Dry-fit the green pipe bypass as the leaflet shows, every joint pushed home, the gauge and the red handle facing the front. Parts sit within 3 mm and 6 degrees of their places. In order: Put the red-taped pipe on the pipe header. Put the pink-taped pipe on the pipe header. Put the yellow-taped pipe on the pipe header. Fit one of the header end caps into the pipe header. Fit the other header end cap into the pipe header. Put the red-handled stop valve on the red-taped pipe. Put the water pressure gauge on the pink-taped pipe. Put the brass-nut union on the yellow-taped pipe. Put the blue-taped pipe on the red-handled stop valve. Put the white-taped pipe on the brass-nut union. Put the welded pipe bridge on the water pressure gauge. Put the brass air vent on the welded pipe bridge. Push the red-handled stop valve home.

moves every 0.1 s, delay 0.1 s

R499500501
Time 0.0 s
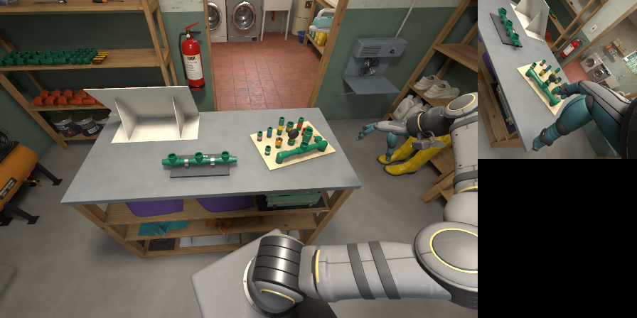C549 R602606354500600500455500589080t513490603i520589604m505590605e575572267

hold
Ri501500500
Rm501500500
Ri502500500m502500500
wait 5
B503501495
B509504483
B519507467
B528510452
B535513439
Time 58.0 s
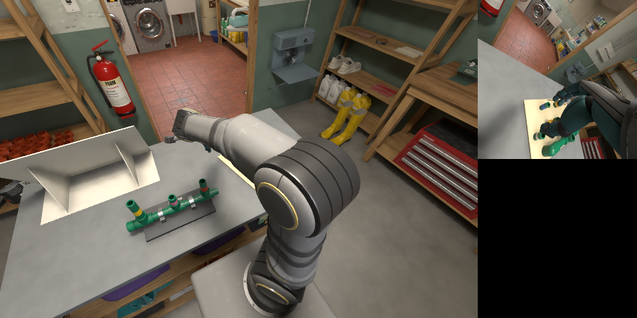C549 R479618372509599510513489599046t513510604i520569606m506569605e518547282

R559517543501508512500
R561517542502508512500
R562517540502508511500
R564516538503509511500
R565516537503509511500
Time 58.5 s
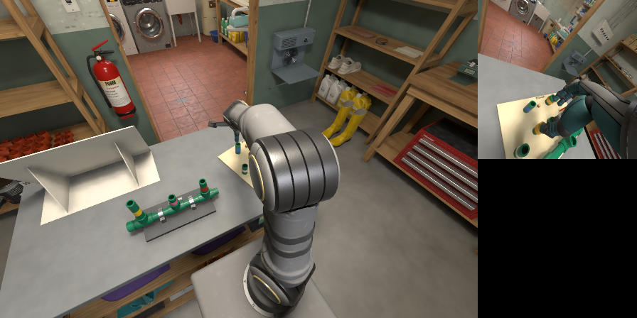C549 R502625390493599510526492596046t513510604i520569606m506569605e515548289

R566517535503509511500
R567518532503509511500
R567519530503509511500
R567520528503510511500
R567521527503510511500
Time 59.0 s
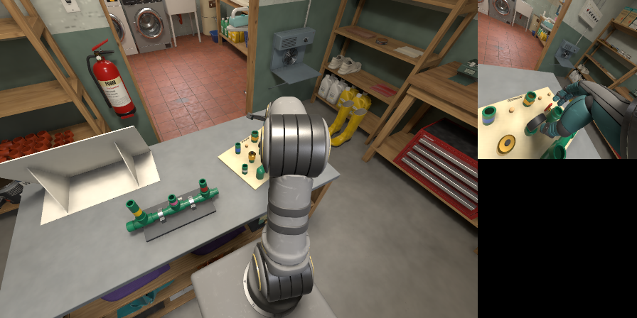C549 R529632404479597515539494592046t513510604i520569606m506569605e521553303

R566524526503510511500
R563529525503510511500
R553537525504511511500
R541544524504510510500
R523543521503508507500
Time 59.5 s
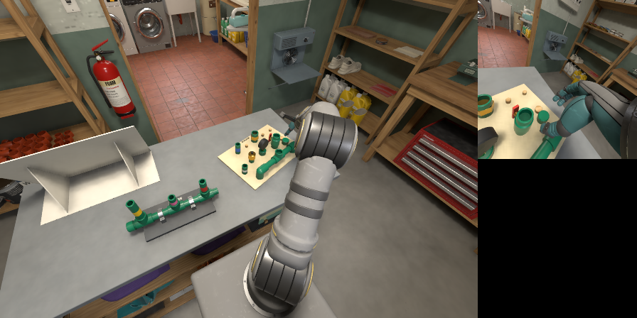C549 R555643415467592523553498585046t513510604i520569606m506569605e539563315

R508537515502506505500
R499524509
R496512505
R498504502
R498501501
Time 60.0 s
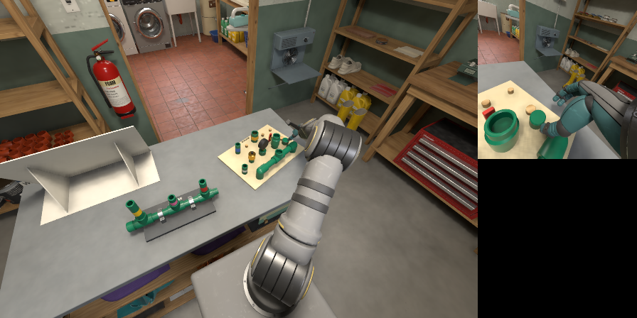C549 R560656421463588528560500580046t513510604i520569606m506569605e546573322

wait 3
R499500500
R499500499
hold
R499500499
R499500500
hold
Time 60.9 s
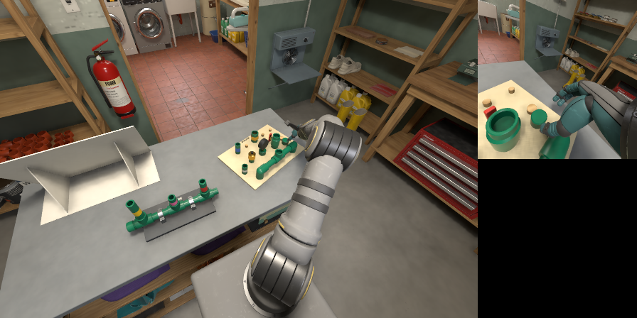C549 R560657421463588528560500580046t513510604i520569606m506569605e547573322

hold
R497507503
R495514505
R492520507
R491521508t500504500i500497500m500497500
R491520507t500506500i500495500m500495500
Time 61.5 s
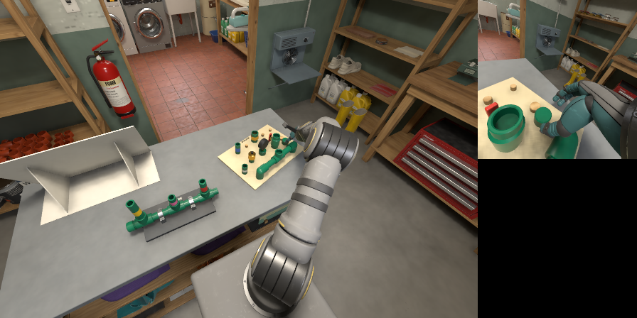C549 R558661422463588528560500580046t513510604i520569606m506569605e547576324

R492518506t500506500m500495500
R495512504t500505500i500495500m500495500
R497506503t500504500i500494500m500495500
Rt500504500i500494500m500495500
Rt500504500i500494500m500495500
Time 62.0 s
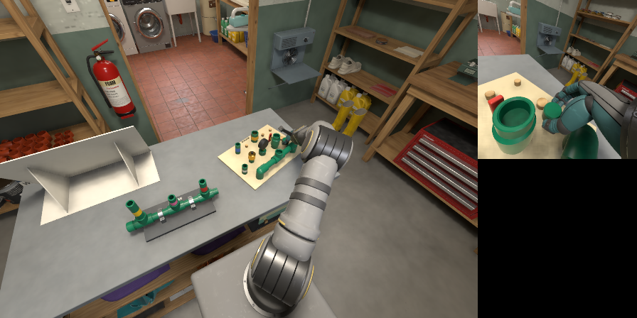C549 R556667424463588528560500580032t513517605i520561606m506561605e547580327

Rt499500500i500498500m500499500
Rt500508499i500496499m500497499
Rt501515497i499493498m499494498
Rt502520494i499490497m499492497
R500494500
R500484499t501520494i499489497m500490497
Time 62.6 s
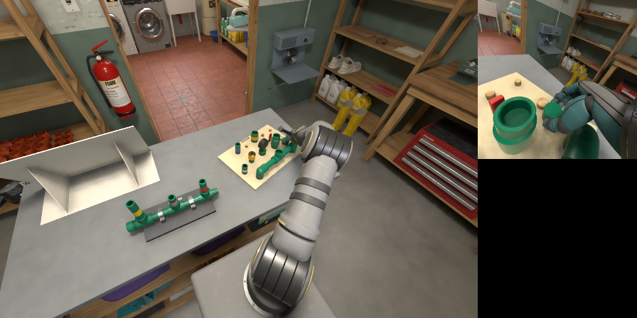C549 R556667425463588528560500580027t513519604i520559605m505559605e547580327

R501472495497502502500t501519495
R505461488492505504500i498488497
R508454480487509507500
R509449473484511508500
R509448468482513508500
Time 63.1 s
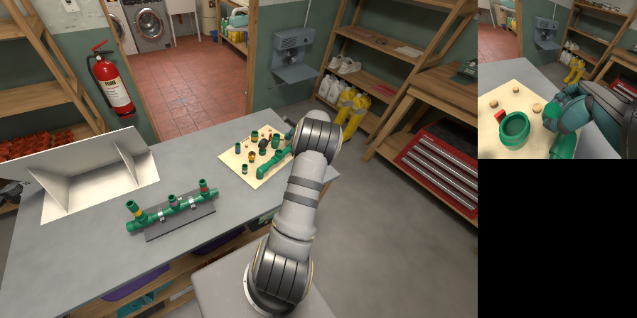C549 R557654420460589523564510576027t513519604i520558605m505559605e539573325

R507448466481513508500
R503449465480513509500
R499449466480513509500
R493450467480513509500
R486451468480513509500
